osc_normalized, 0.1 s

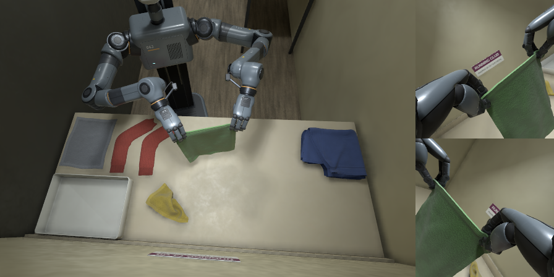R 637 -3 391, 36 13 -92, 88 28 38, 0, tips 17 43 123, 24 57 125, 6 56 125, -13 50 121. L 648 214 392, 29 -28 -91, -86 33 -38, 0, tips 18 -42 122, 24 -56 123, 6 -51 125, -13 -49 121. Base. Camera 1009 53 1196, -38 5 -92, 22 97 -4

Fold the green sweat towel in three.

[0.042, -0.007, -0.021, 0.013, -0.009, -0.021, 1.00, 0.000, 0.000, 0.000, 0.000, 0.000, 0.000, 0.000, 0.000, 0.000, 0.000, 0.000, 0.000, 0.058, -0.005, -0.024, 0.013, -0.018, 0.001, 1.00, 0.000, 0.000, 0.000, 0.000, 0.000, 0.000, 0.000, 0.000, 0.000, 0.000, 0.000, 0.000, 0.000, 0.000, 0.000]
